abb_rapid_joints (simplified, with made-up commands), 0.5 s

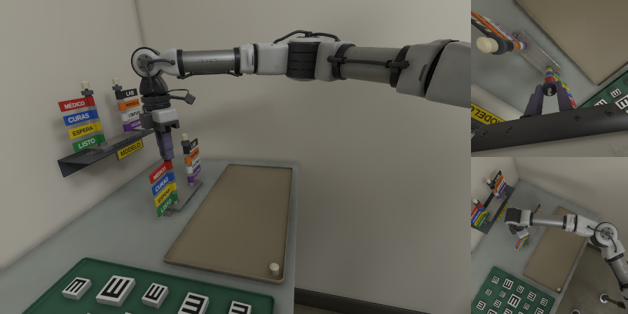R joints 9 97 -92 66 -83 92 145, 821 259 166, -1 -1 -100, -100 -3 2, 25. Torso joints 661. Camera 256 467 381, 73 -57 -38, -63 -78 -5
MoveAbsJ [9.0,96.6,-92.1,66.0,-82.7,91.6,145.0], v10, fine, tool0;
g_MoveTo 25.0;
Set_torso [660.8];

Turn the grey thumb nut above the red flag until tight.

MoveAbsJ [8.8,97.3,-93.2,66.0,-81.9,91.1,170.5], v10, fine, tool0;
g_MoveTo 0.0;
